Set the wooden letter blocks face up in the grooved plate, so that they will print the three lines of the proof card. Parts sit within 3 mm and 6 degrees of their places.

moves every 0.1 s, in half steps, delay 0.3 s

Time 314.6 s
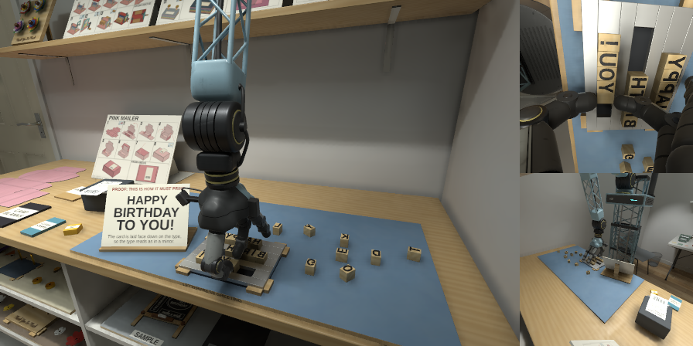C519 R483585361503600507538493592023t500475658i530613666m500521659r470614666e491405385

R530470496500510500500i500507495m500500501r500506495
R561474493502518499500i500508493m500499500r500507494
R588486489503528498500i500507494r500505496
R610496487503536498500i500504496r500505496
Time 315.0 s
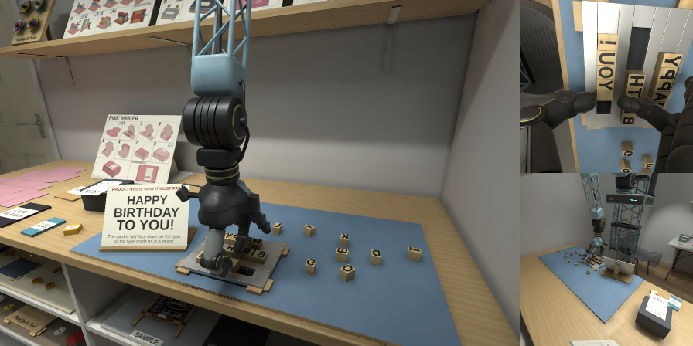C519 R484582361503600506539493592028t500474658i530615665m500525660r470615665e493400383

R619500487503540498500t500501500i500503497r500505496
R621500486503542498500i500505496r500505496
R621500486503540498500i500503497
R619500487502540496500
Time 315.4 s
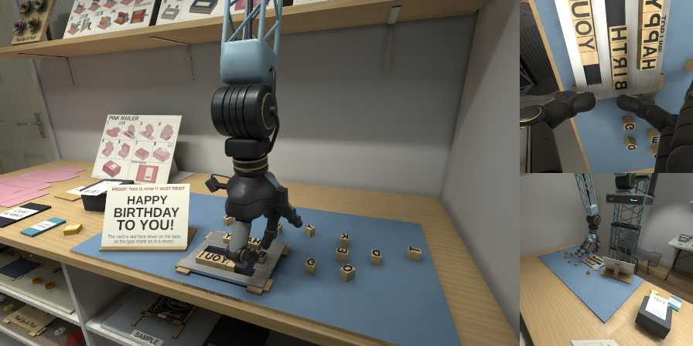C519 R503579359506600507557491581027t500474658i530620662m500524660r470621661e513397375

R612500486502538496500i500505496r500502498
R591500489502530496500i500505496
R563500494502520496500i500508493
R535502496501512497500i500504496
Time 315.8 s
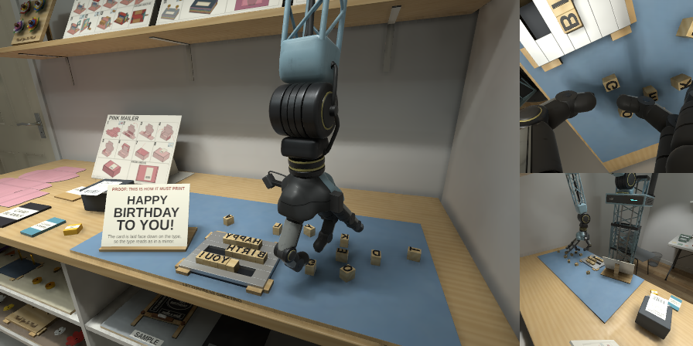C519 R528579357509599507578488561027t500474658i530618663m500524660r470623659e531396363

hold
hold
hold
hold
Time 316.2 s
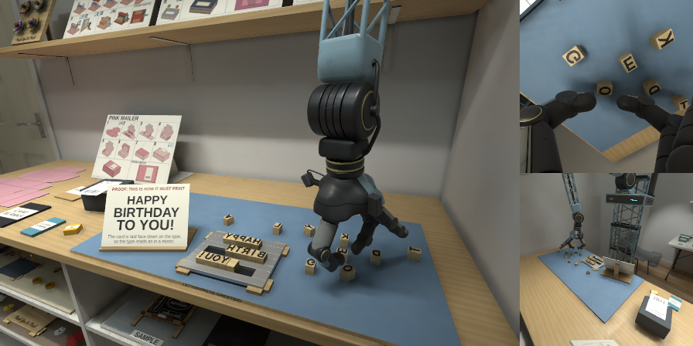C519 R539579355512599507586486550027t500474658i530625657m500524660r470623659e536396359

R500518500
R500534500
R499538498
R500524500t500502500m500498500r500502498
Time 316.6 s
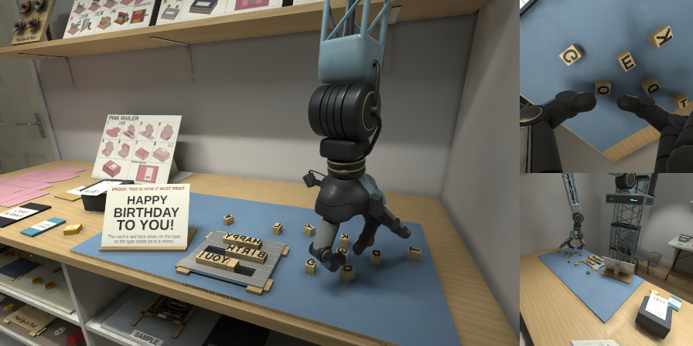C519 R539580355512599507585486550027t500474658i530625657m500524660r470623659e536397360

R500512500t500505500m500495500
Rm500495500
Rt500504500m500495500
Rt500503500m500495500
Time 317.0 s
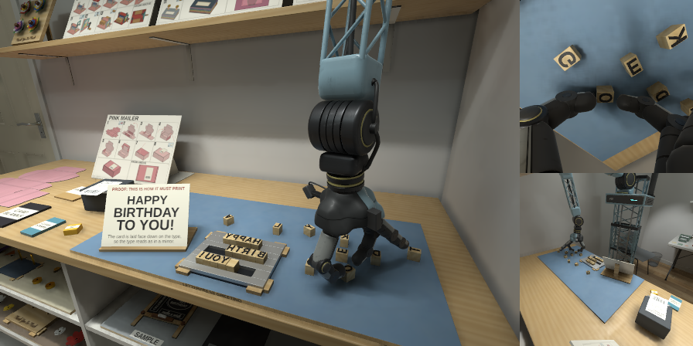C519 R539586355512599507585486550025t500475658i530625657m500523660r470622659e537403361

Rt500498499m500499499
Rt500499499i500496504m500498499r500500499
Ri500494505m500498498r500499501
Rt500502499i500493506m500497499r500498501
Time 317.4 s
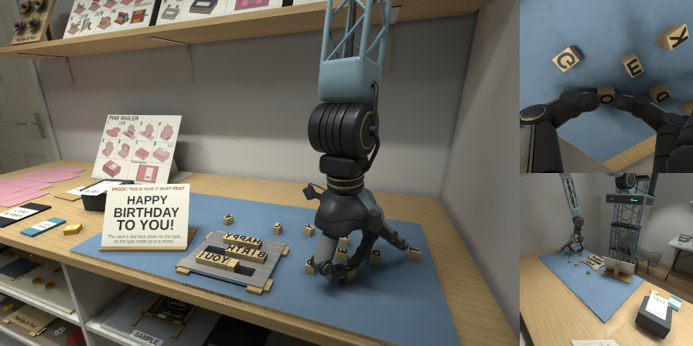C519 R539586355512599507585486550017t500479658i530625657m500519661r470622659e537403361

Rr500499500
Ri500495504
R499498498i500495503r500495504
R499484498
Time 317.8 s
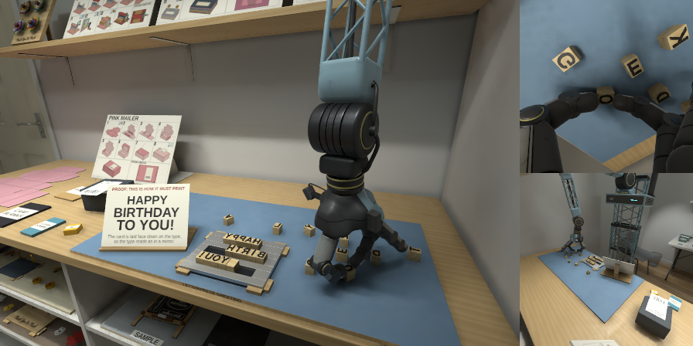C519 R539586355512599507585486550017t500478657i530618662m500518660r470618662e537403361

R496468500500498500500i500498501
R479454503500490500500
R452452505502482499500
R416468507502470499500
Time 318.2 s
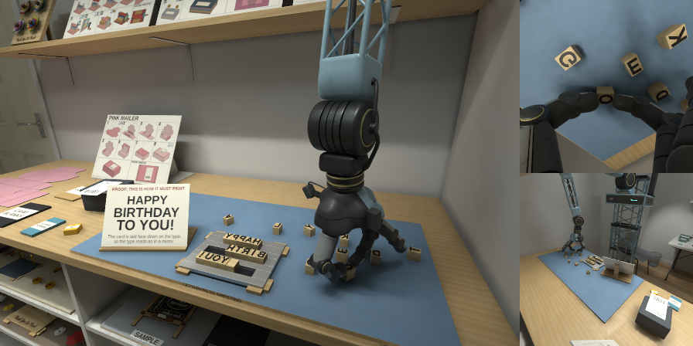C519 R539583355512599507585486551017t500478658i530613666m500518660r470614666e537400360

R388488506502460499500
R373498508501454497500
R369500508501452497500
R369500508503452498500
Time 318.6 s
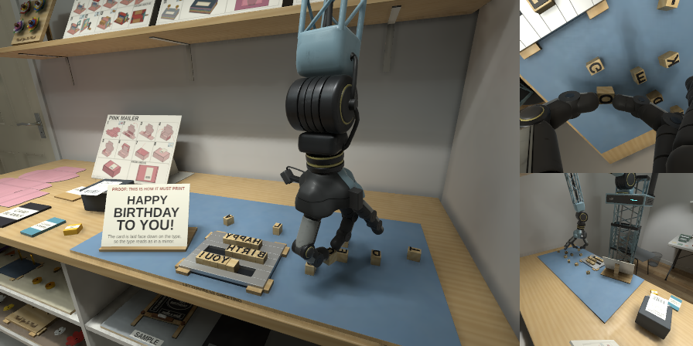C519 R524577356511599510574485566017t500478658i530613666m500518660r470613666e527394366

R378504508503456498500
R405514506502464499500
R431522505500474500500
R464524502
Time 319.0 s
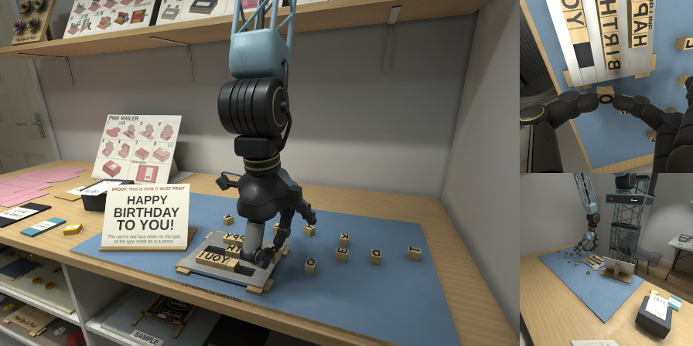C519 R498577358509598516548482586017t500478658i530613666m500518660r470613666e505398379

R488518500501496502500
R500510500
R500504500
hold
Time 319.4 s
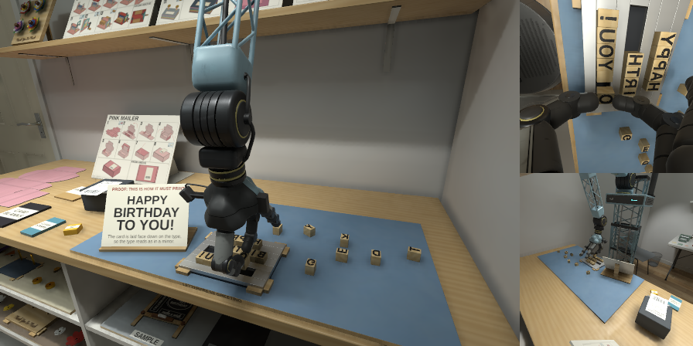C519 R488581359507598517537482591017t500478658i530613666m500518660r470613666e496404384

hold
hold
R499500498506500499500
R499500498511500496500
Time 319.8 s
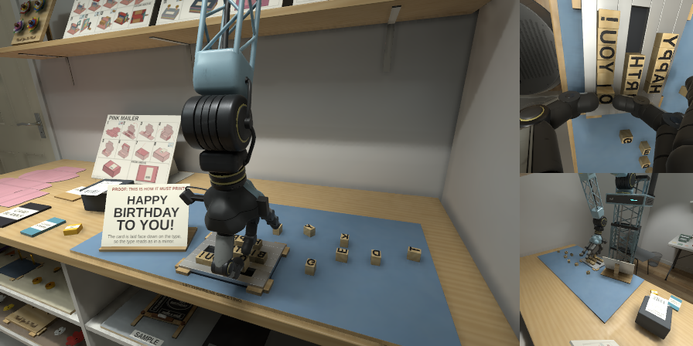C519 R488581359507598517537482591017t500478658i530613666m500518660r470613666e497404384

R496504498
R495506503
R493508504
R495506503
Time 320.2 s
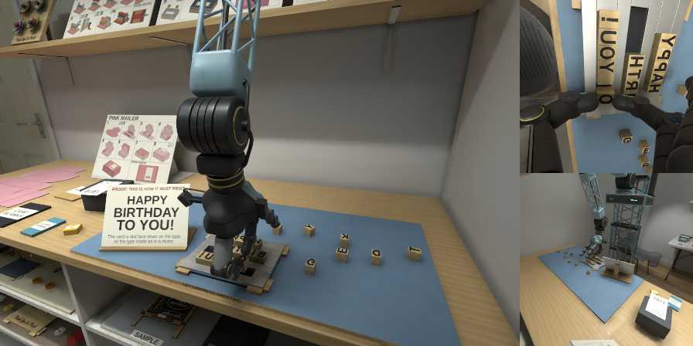C519 R488582359508597522537477590017t500478658i530613666m500518660r470613666e496407384

R497504499
R498504497
R499506498497500502500
R499506503493500504500
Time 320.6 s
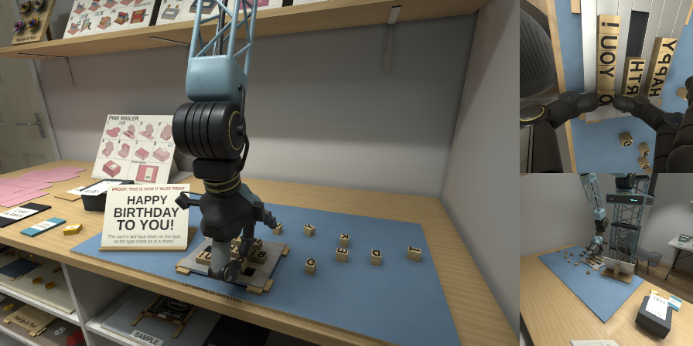C519 R487583359508597522537477590017t500478658i530613666m500518660r470613666e495408385

R500506504490500503500
R500504504492500502500
hold
R501502502498500501500
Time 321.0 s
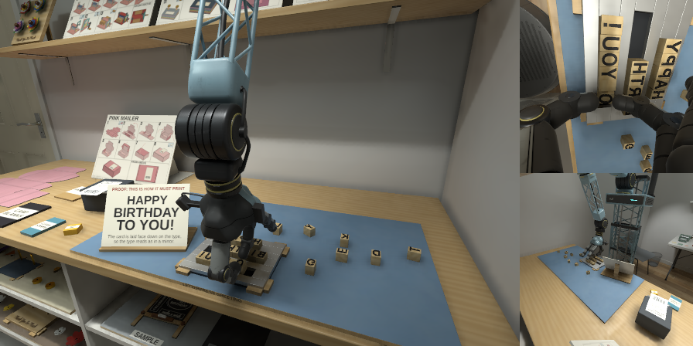C519 R487584359507598518537481591017t500478658i530613666m500518660r470613666e496408385

hold
hold
hold
hold
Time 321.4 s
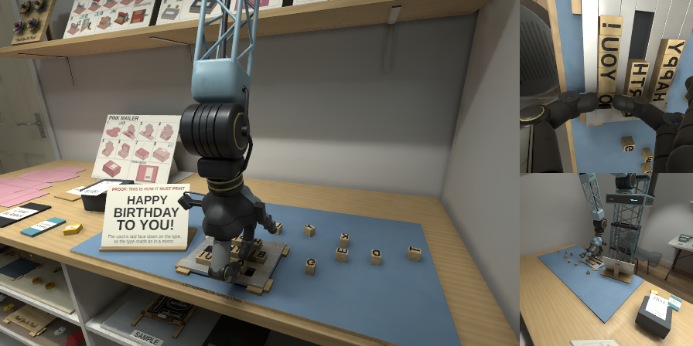C519 R487585360506599516537483591017t500478657i530613666m500518660r470613666e496407385

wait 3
R501502497t500501500m500498499
R499504498t500500499m500499500
Rt500499500m500501500
R500502500
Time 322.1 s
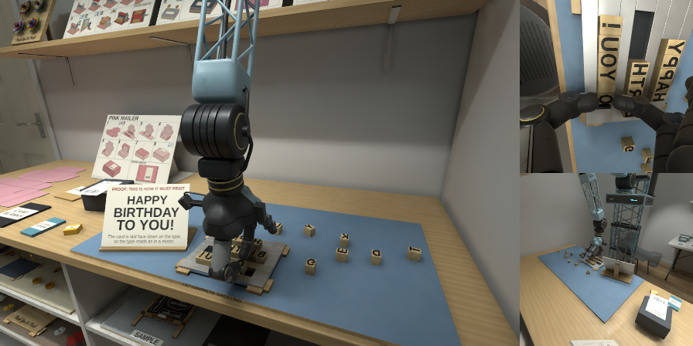C519 R487585359506599516537483591017t500478657i530613666m500518660r470613666e496408385

Rt500498501m500501500
Rt500498500m500502500
Rt500496500m500504500
Rt500497500m500504500
Ri500505496r500505496
Ri500508494r500508494
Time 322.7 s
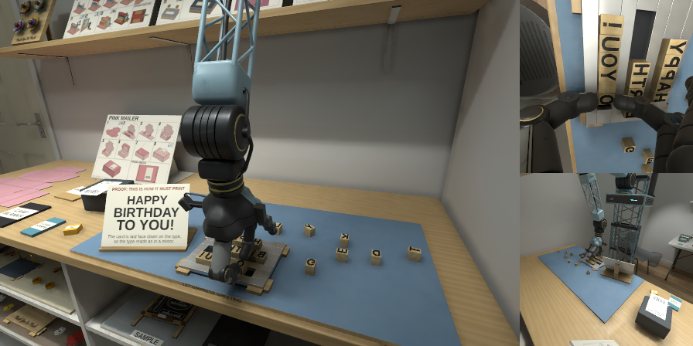C519 R487585359506599516537483591020t500477657i530613666m500520660r470613666e496408385

R500492500i500509494r500509493
R500482500i500506495r500506495
R500472500498490501500i500504497r500503497
R500470500498478501500r500502498
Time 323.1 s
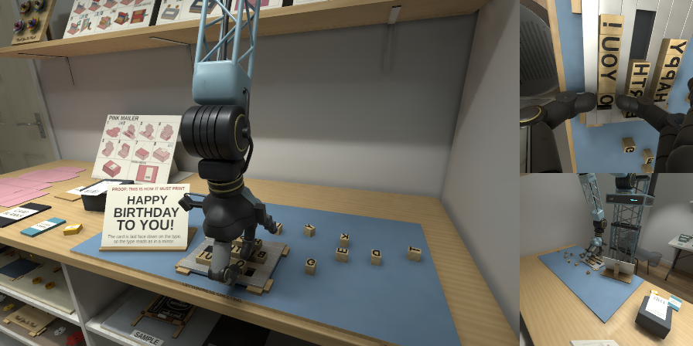C519 R487585359506599516537483591026t500474657i530619662m500523660r470620662e496408385

R503476501498458501500r500503497
R503490498496444500500r500504496
R516498488496434500500
R536500475496430500500r500505496
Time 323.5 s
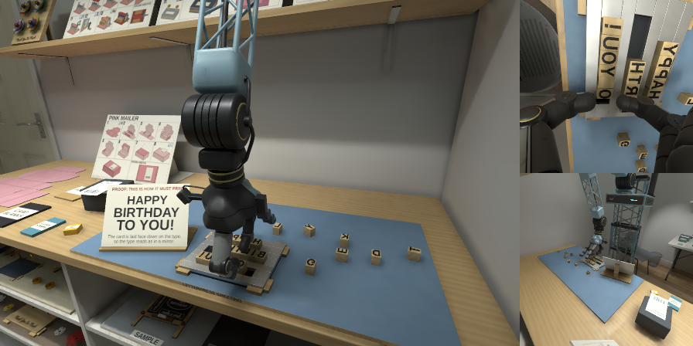C519 R487580359504599516527484595026t500474657i530625657m500523660r470621660e495401383

R570500453495428499500
R600500438495428499500r500503497
R618500437495428499500
R625500444495428499500
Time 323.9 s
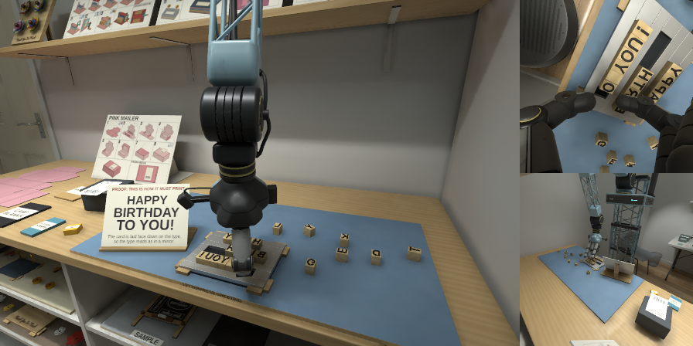C519 R492579356497599513480487597026t500474657i530625657m500523660r470623658e497401382

R627500460496432498500
R626500474495436496500
R622500492498452497500
R620500507498468497500
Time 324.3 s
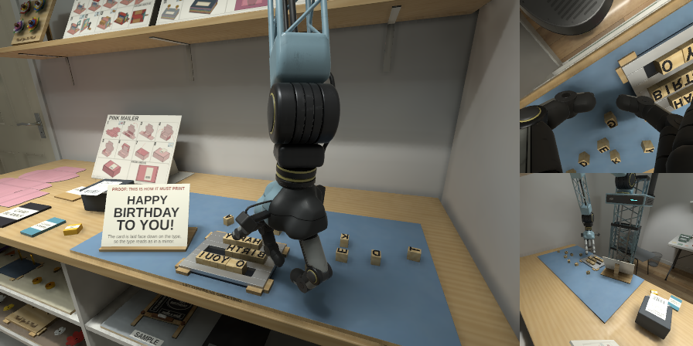C519 R515579344493600507434490575026t500474657i530625657m500523660r470625657e514401376

R607500517499484498500
R590500524
R579500529e569486440
R577498539e521500484
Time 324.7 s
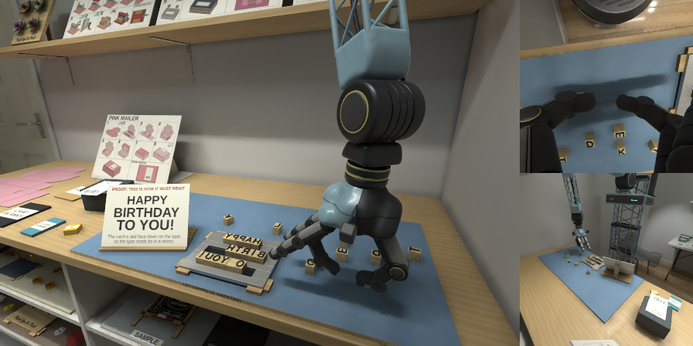C519 R540579343494600504414493550026t500474657i530625657m500523660r470625656e530399365

R577498546e479514524
R575500554
R582500566
R590500577
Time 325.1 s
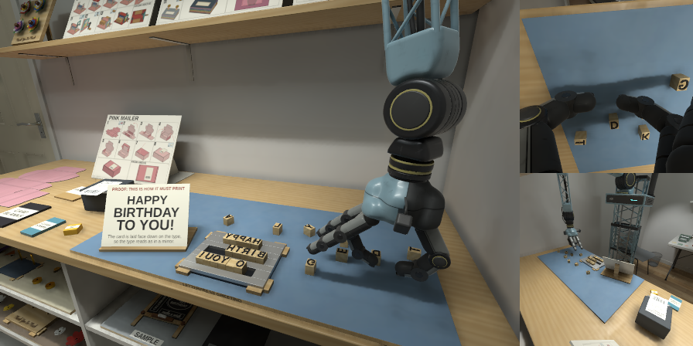C519 R557579349494600504414493550026t500474657i530625657m500523660r470625656e536399360

R576500572499500498500
R549502553
R525500527
hold
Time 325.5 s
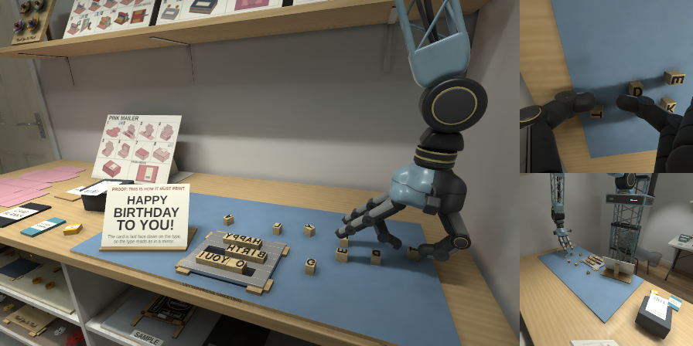C519 R574579363493600503414492550026t500474657i530624657m500523660r470625656e528407369

hold
R498500501
R498500501
R500516500
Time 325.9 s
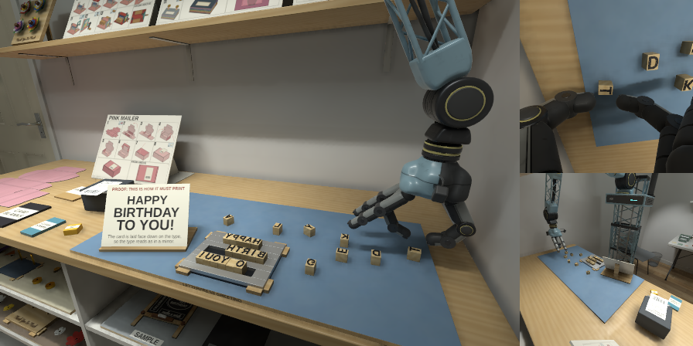C519 R579579368494600503414493550026t500474657i530625657m500523660r470625656e527409371

R499534503
R499538503
R501528502t500501501m500499500
R499514498t500505501m500495500
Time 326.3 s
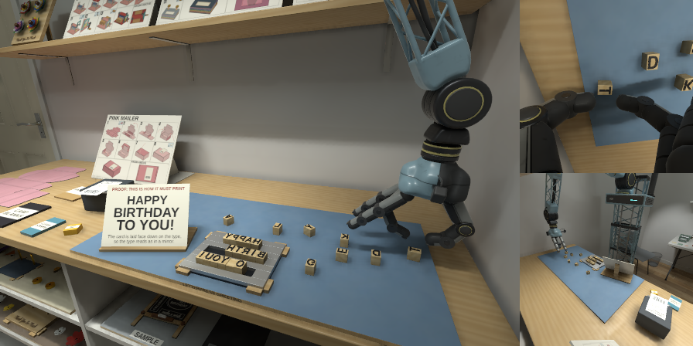C519 R579581369494600503414493550026t500474657i530625657m500523660r470625656e528412371

R499506498
Rt500505500m500495500
Rt500504500m500495500
Rt500499499m500498499r500499501
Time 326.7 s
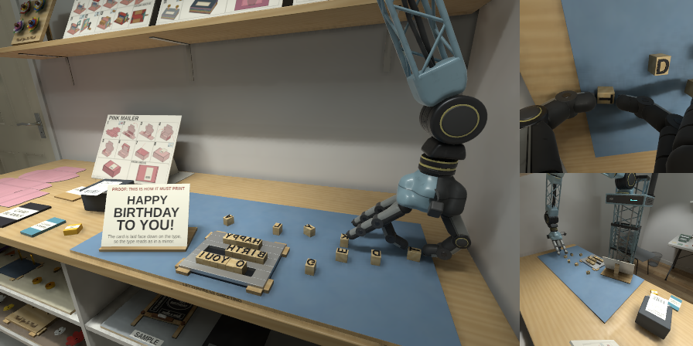C519 R579586369494600503414493550022t500476658i530625657m500521660r470625656e529415371

Rt500499499i500497502m500497498r500494505
Ri500496504r500493506
Rt500502499i500496504m500497499r500493506
Ri500494505r500494505
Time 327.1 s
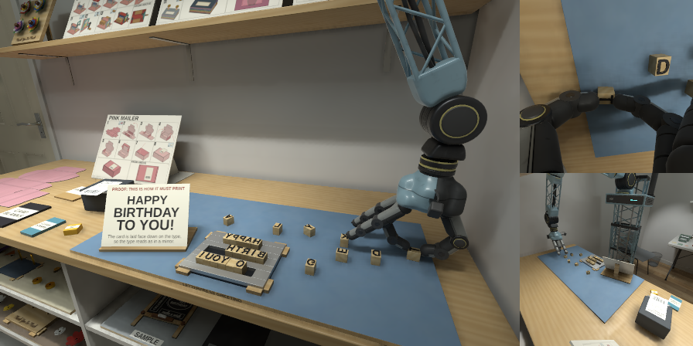C519 R579586369494600503414493550018t500478658i530624657m500519661r470625657e529415371

Ri500497503m500498500r500495504
Rr500497502
R500488500
R497472499500502500500r500499501
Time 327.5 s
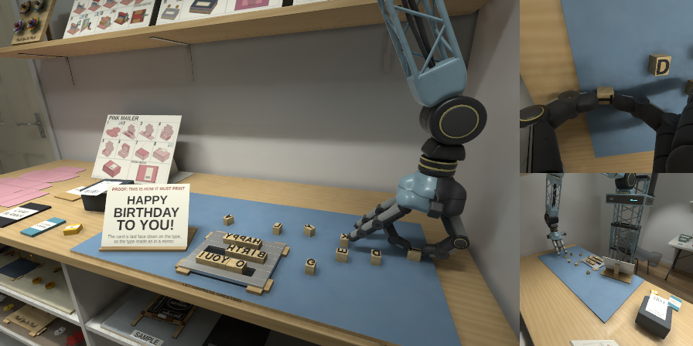C519 R579586369494600503414493550017t500478658i530617664m500518660r470616664e529415371

R483458498500510500500e492452493
R461452492501518502500e484444496
R432462490501532502500i500499500m500497499r500501499e479442496
R402482487501546502500e481448495
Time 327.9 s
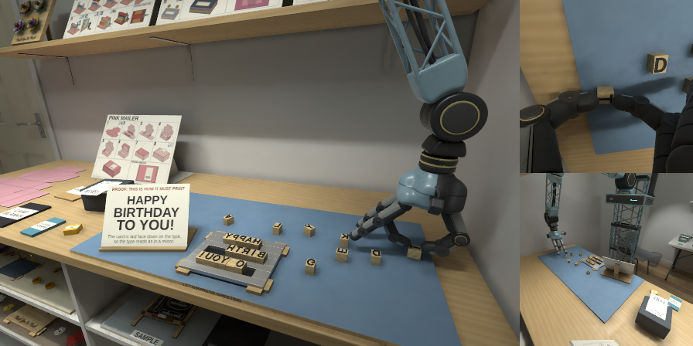C519 R578583369494600503414493551017t500478658i530618663m500518660r470614666e528410371

R388498486502552503500i500498501e489458493
R390500485502552503500i500496503r500499500e496464489
R400500486504548502500e504470486
R410500487503542501500
